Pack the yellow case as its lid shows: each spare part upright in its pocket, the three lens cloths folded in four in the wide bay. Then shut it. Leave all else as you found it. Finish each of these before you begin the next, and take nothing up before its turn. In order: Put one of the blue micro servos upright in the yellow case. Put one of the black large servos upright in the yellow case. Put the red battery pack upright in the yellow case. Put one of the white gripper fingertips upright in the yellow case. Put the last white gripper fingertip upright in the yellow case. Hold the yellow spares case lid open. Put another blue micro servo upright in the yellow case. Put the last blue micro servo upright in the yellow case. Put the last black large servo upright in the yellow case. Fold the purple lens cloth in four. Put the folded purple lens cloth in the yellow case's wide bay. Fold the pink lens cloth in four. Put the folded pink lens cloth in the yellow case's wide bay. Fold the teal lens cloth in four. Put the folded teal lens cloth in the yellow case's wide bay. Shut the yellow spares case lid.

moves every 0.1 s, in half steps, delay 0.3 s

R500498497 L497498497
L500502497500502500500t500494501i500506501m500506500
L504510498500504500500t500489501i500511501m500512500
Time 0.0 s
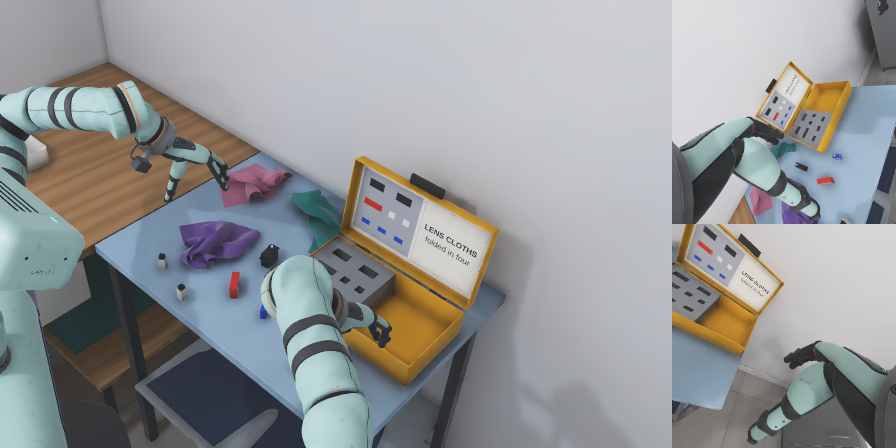C541 R517707418500600500590500544081t513490603i518589604m503590605e508661333 L450691488500600500410500456081t513510603i518411604m503411605e364672506

L508520499500506500500t500488501i500512501m500512500
L513528500500510500500t500488500i500511500m500512500
L520538501500514500500t500489500i500511500m500512500
Re500502503 L524546502501516498500t500488500i500510500m500512500e527564512
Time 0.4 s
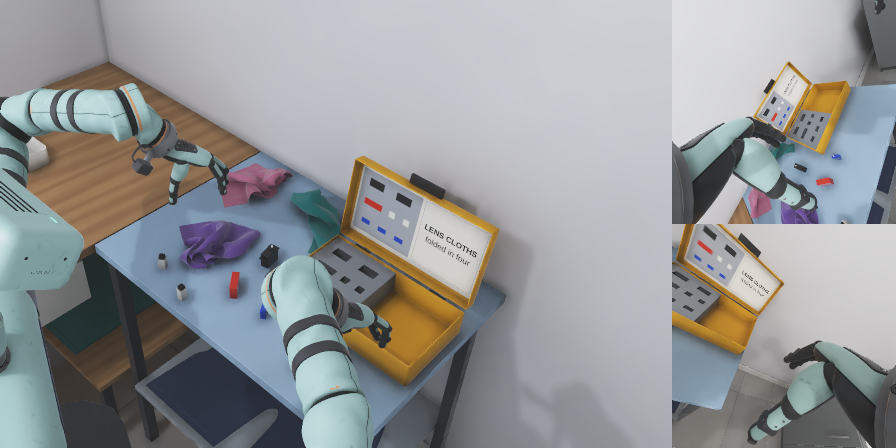C541 R517707418500600500590500544081t513490603i518589604m503590605e508661333 L451693488500600500409500458067t513500605i518422606m504421605e365675507

L527556502501520498500t500494500i500502500m500502500e531578510
L532566503500522500500t501480497i500511499m500506499
R498496496 L536570504500522500500t500498500i500503500m500503500
L537572502501524498500t500491498i500509498m500506499
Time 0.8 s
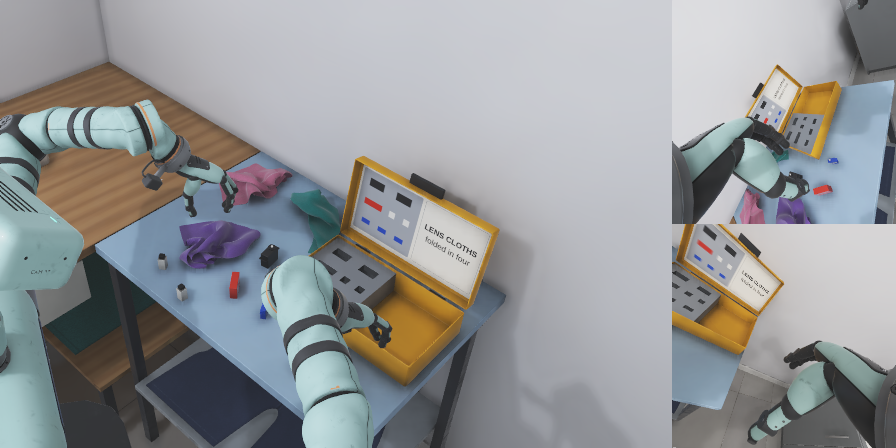C541 R517707418500600500590500544081t513490603i518589604m503590605e508661333 L456704489500600500404500471042t513488605i518433606m504433605e370688509

L534572502501524498500t499506501i500498500m500500501e530586488
L534570502501524498500m500499500e530582483
L534570502501524498500t500506501e529574480
L533572504502522501500e526568478
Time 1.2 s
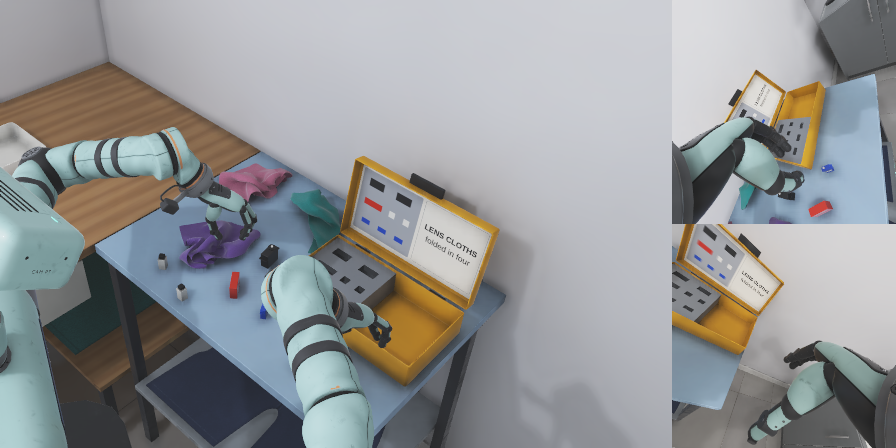C541 R517707418500600500590500544081t513490603i518589604m503590605e508661333 L466723490500600500400500491031t513481604i518439605m504437605e377706508

L530572504500520500500
L526572506501518498500
L521568509501514498500
L515560510501512498500
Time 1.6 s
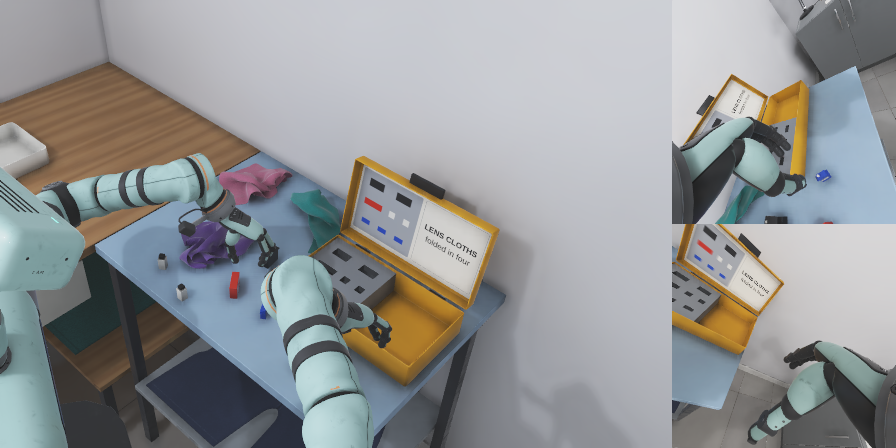C541 R517707418500600500590500544081t513490603i518589604m503590605e508661333 L472738492500600499400500506036t513485605i518436605m504436605e382720504

L508552509501508498500
L505544507501506498500e505530481
L505532504e508524484
L503520503500502500500e509514489
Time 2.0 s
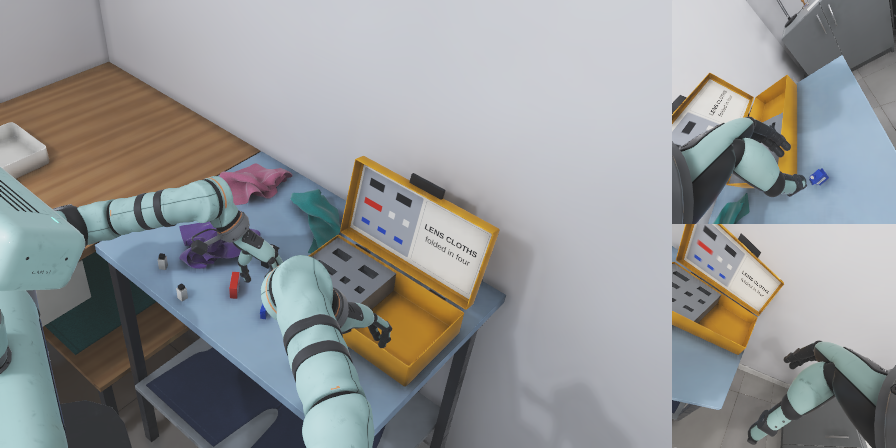C541 R517707418500600500590500544081t513490603i518589604m503590605e508661333 L476752494500600499401500515037t513485605i518436605m504436605e383729499

L502512501502502501500
hold
hold
hold
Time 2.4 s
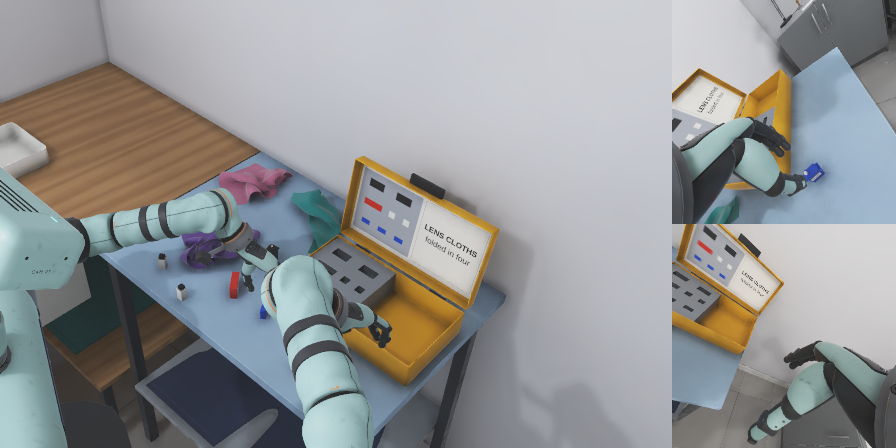C541 R517707418500600500590500544081t513490603i518589604m503590605e508661333 L477758495500600500402500518037t513485605i518436605m504436605e384733497

hold
hold
L498492496
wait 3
L498504499
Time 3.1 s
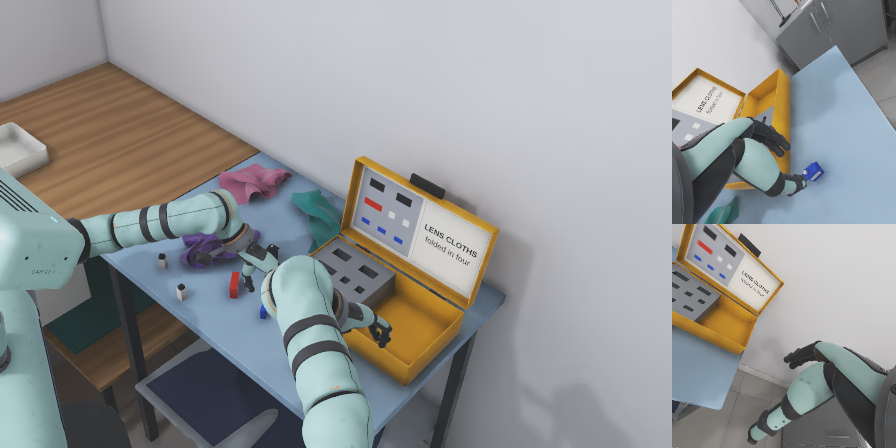C541 R517707418500600500590500544081t513490603i518589604m503590605e508661333 L477758495500600500402500518037t513485605i518436605m504436605e384732497

L500514497
L501524496
L499530494
L498534496
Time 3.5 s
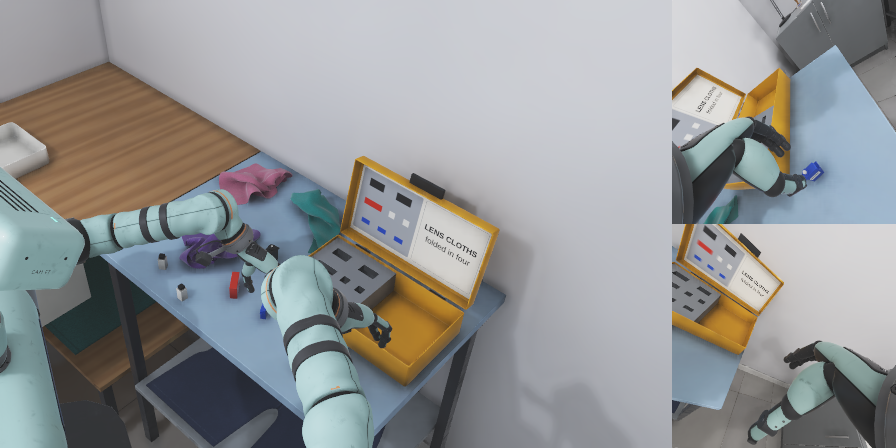C541 R517707418500600500590500544081t513490603i518589604m503590605e508661333 L477760495500600500402500518037t513485605i518436605m504436605e384733496

L500534497
L500526497501502498500
L500516497
L500508497500500500500
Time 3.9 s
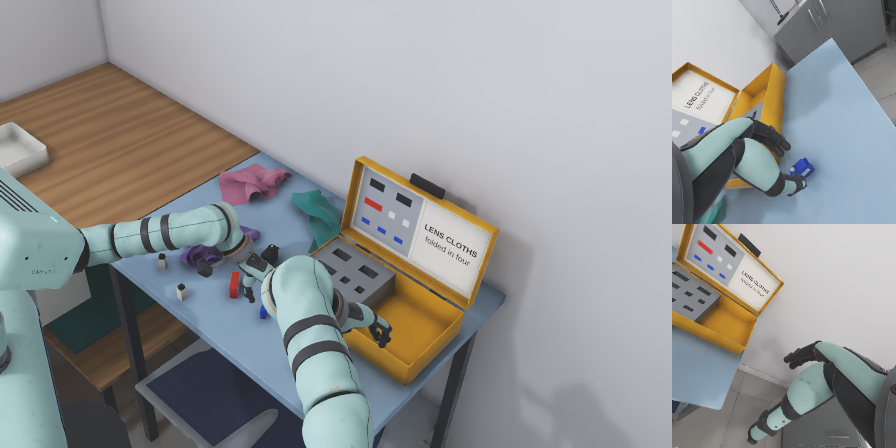C541 R517707418500600500590500544081t513490603i518589604m503590605e508661333 L477768495500600500402500518037t513485605i518436605m504436605e384737493

hold
hold
hold
Lt500494500i500505500m500505500
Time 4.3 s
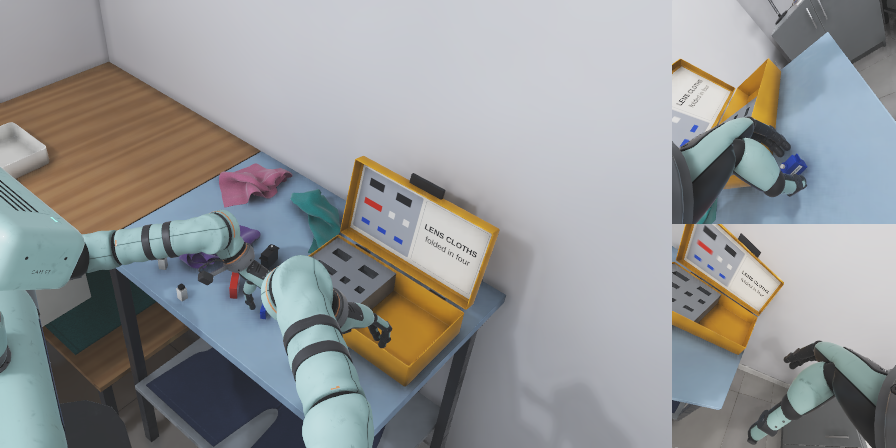C541 R517707418500600500590500544081t513490603i518589604m503590605e508661333 L477771495500600500402500518037t513485605i518436605m504436605e383738492

hold
Lt500494500i500505500
Lt500495500i500505500m500505500
Lt500495500i500505500
Lt500496500i500505500m500505500
Lt500496500i500505500m500505500
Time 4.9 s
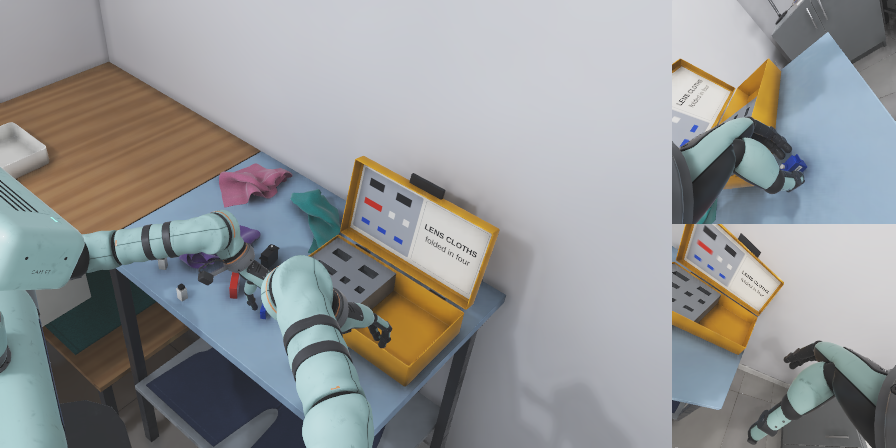C541 R517707418500600500590500544081t513490603i518589604m503590605e508661333 L477771495500600500402500518026t513479605i518442605m504441605e383738492

Lt500495500i500505500m500505500
Lt500495500i500505500m500505500
Lt500495500i500505500m500505500
Lt500500499i500501500m500505500
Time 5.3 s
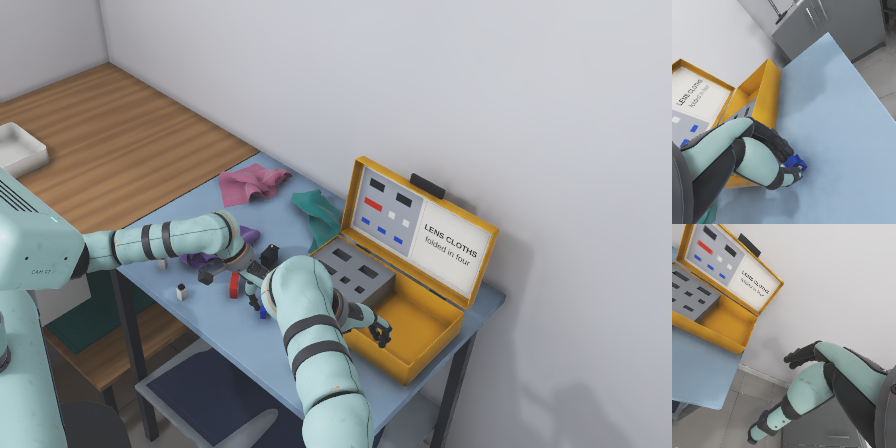C541 R517707418500600500590500544081t513490603i518589604m503590605e508661333 L477771495500600500402500518013t513473605i518449605m504448605e383738492

Lt500494498i500504498m500501499
Lt501486495i499508497m500502498
Lt502478492i499512495m500504497
Lt502479492i499513495m500506497
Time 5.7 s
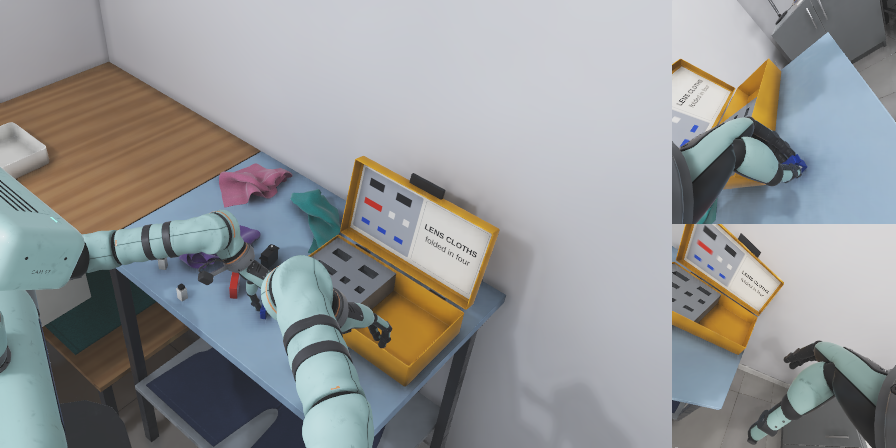C541 R517707418500600500590500544081t513490603i518589604m503590605e508661333 L477771495500600500402500518009t513473605i518451606m504451606e383738492

hold
hold
L498488499500496500500
L498478499500494500500
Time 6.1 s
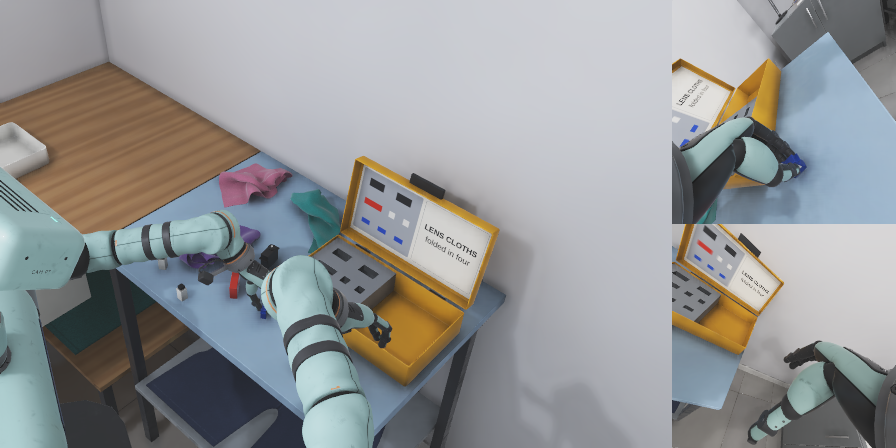C541 R517707418500600500590500544081t513490603i518589604m503590605e508661333 L477771495500600500402500518007t513470604i517451605m503450605e383738492

L500468497500490500500
L500460497500488500500
L498450499500484500500e505488509
L498442499500480500500e508486512
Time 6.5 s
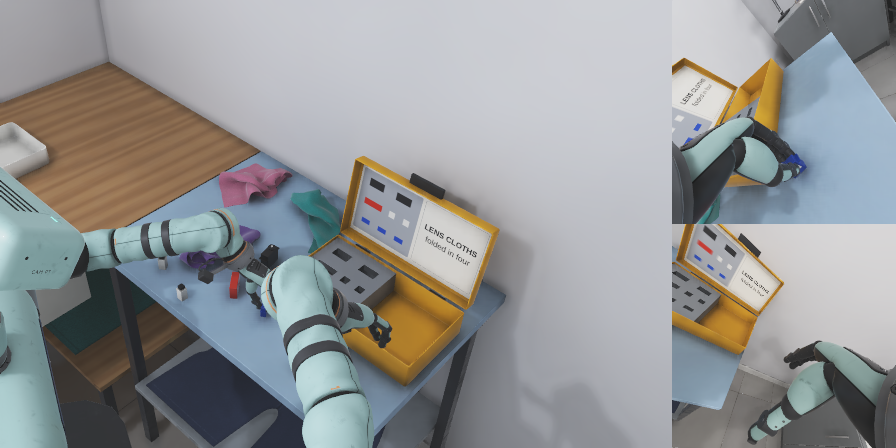C541 R517707418500600500590500544081t513490603i518589604m503590605e508661333 L477767495500600500401500514007t513470604i517451605m503450605e383737494

L501438498500476500500e511480515
L506440502500474500500
L512456507500472500500
L518474512500470500500
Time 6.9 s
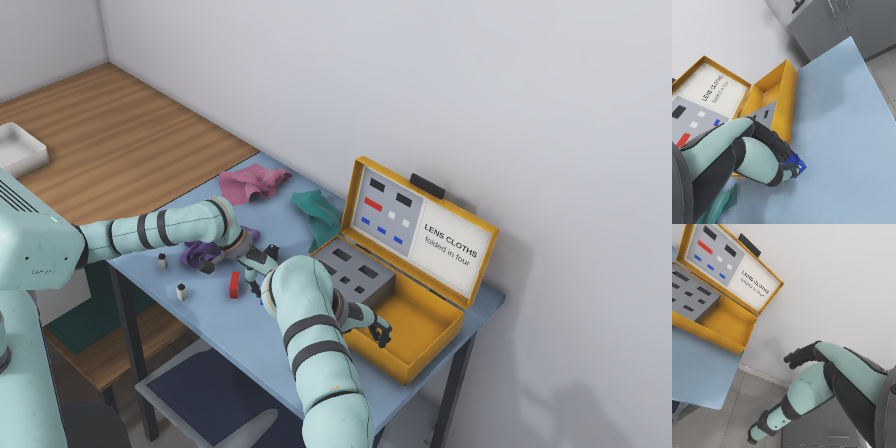C541 R517707418500600500590500544081t513490603i518589604m503590605e508661333 L478755495500600500400500499007t513470604i517451605m503450605e384733496

L524486515500472500500
L526494516500472500500
L526496516503470500500
L526496516503470500500
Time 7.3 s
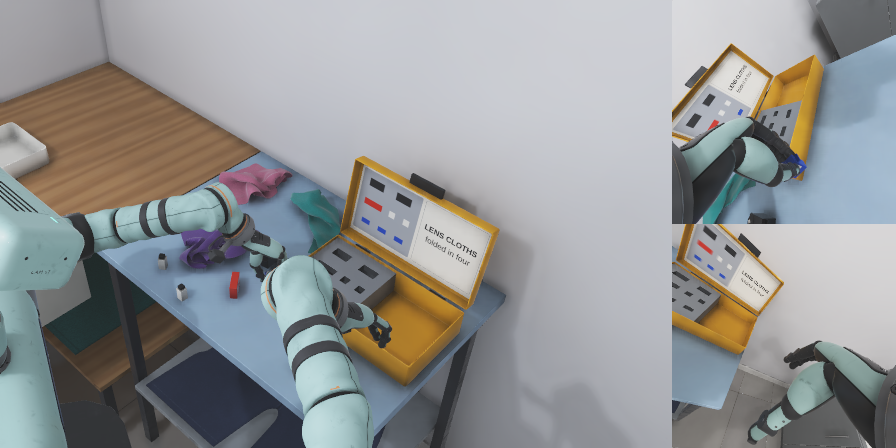C541 R517707418500600500590500544081t513490603i518589604m503590605e508661333 L481749497500600499402500479007t513470604i517451605m503450605e390730498

L526496516500470500500
L526496516500470500500
L526496516501470498500
L527496517501472498500
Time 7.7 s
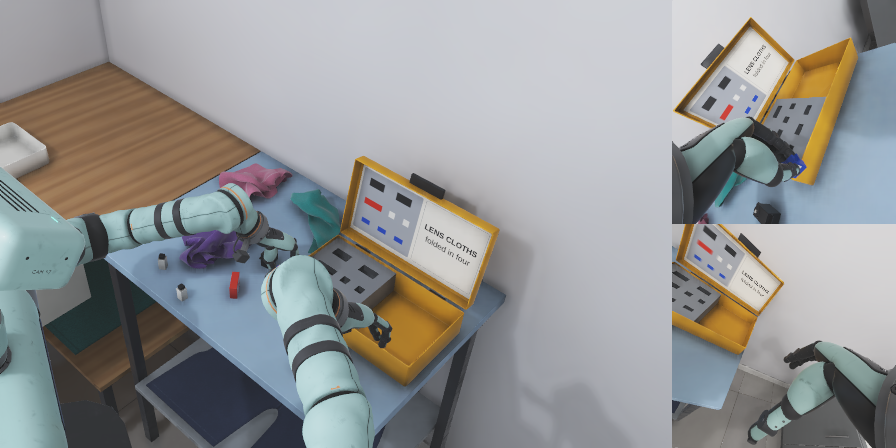C541 R517707418500600500590500544081t513490603i518589604m503590605e508661333 L487749501500600500409500458007t513470604i517451605m503450605e397730497

L527494517503472500500
L526496516503470500500
L521498515500474500500
L517502511500480500500
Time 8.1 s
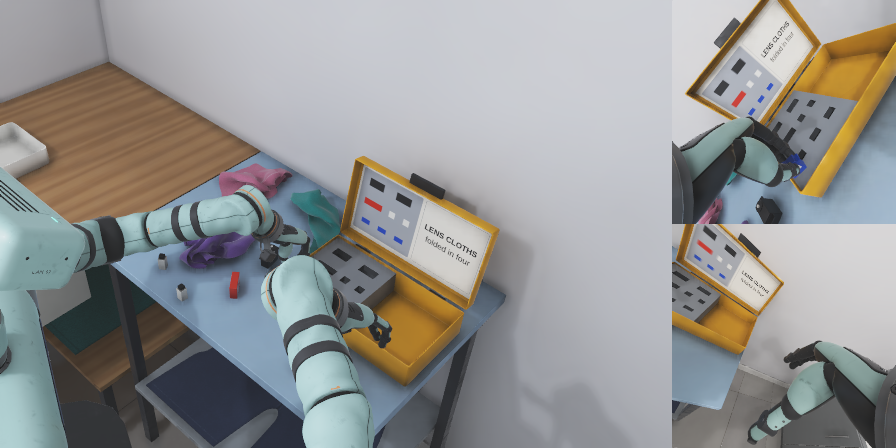C541 R517707418500600500590500544081t513490603i518589604m503590605e508661333 L493749506500600500421500438007t513470604i517451605m503450605e405729495

L509512505501488498500
L503522500501494498500
L500522500
L498516499
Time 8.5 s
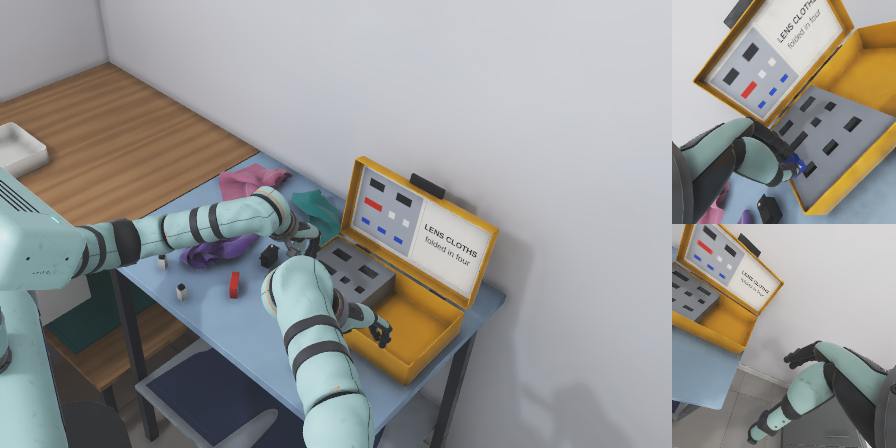C541 R517707418500600500590500544081t513490603i518589604m503590605e508661333 L498750509500600499434499425007t513470604i517451605m503450605e411729492

L497508497
hold
hold
L500496497
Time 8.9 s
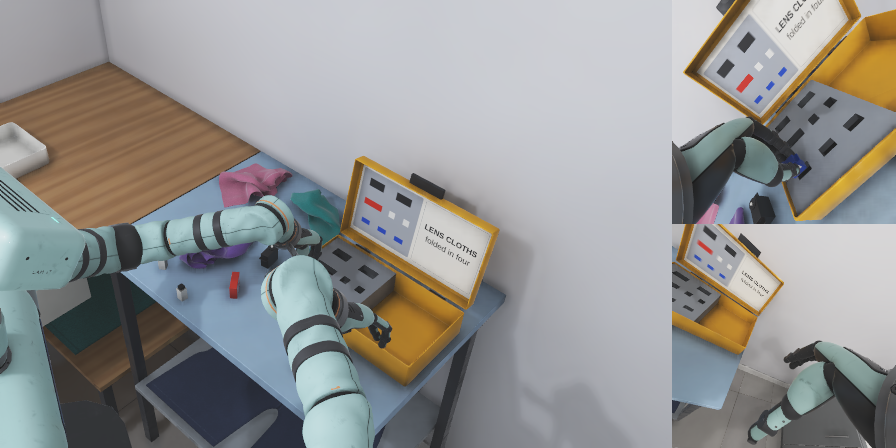C541 R517707418500600500590500544081t513490603i518589604m503590605e508661333 L498755509500600500435500424007t513470604i517451605m503450605e410730492

hold
L498498499501500498500
L498498499503500497500
L498500499504500495500
L498500499504500495500
L498500499
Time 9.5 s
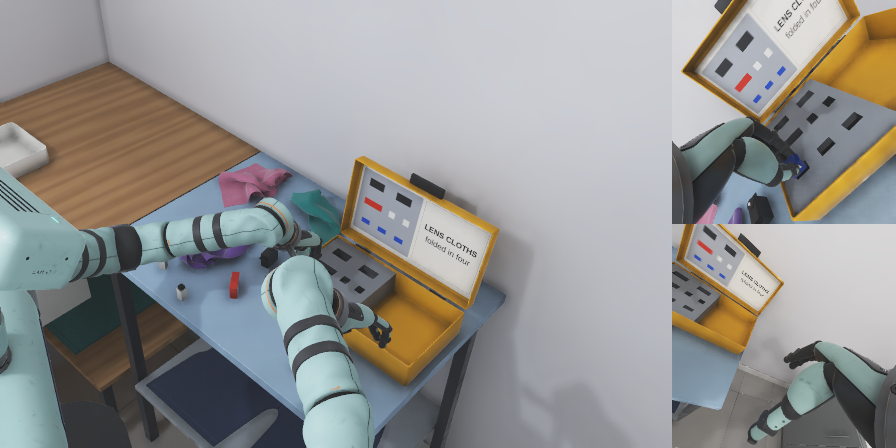C541 R517707418500600500590500544081t513490603i518589604m503590605e508661333 L499756509501600501435501424007t513470604i517451605m503450605e410731492

L500500497
L498504496
L497506497
L498506499
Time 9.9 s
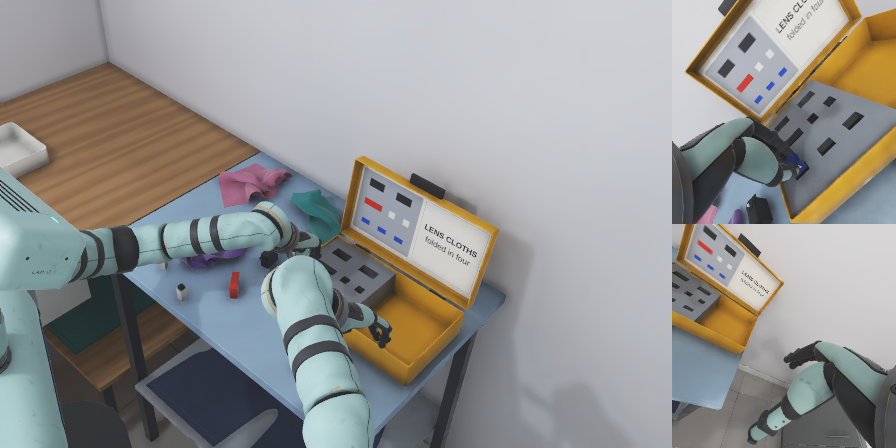C541 R517707418500600500590500544081t513490603i518589604m503590605e508661333 L499756510503600502435504424007t513470604i517451605m503450605e409731492

L498506499t501481492i500514494
L500506497
L500506497
L498504499
